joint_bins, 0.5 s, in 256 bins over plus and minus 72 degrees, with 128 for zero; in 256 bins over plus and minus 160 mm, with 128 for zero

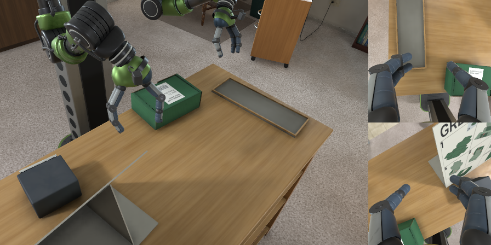R joints 13 18 111 34 -94 104, 634 -300 254, 42 -20 -89, -40 -91 1, 80, tips 0 -49 145, 12 48 146, -12 48 147. L joints 18 1 121 56 -105 83, 521 230 200, 47 -14 -87, -7 -99 12, 70, tips 0 44 145, 12 -43 147, -12 -43 147. Torso joints 710. Base. Camera 1033 -637 746, -45 58 -68, 73 68 9

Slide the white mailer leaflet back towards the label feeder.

134 112 150 158 107 117 162 128 128 128 128 128 128 128 128 128 128 128 128 128 128 128 142 128 128 128 128 128 128 128 128 128 128 128 128 128
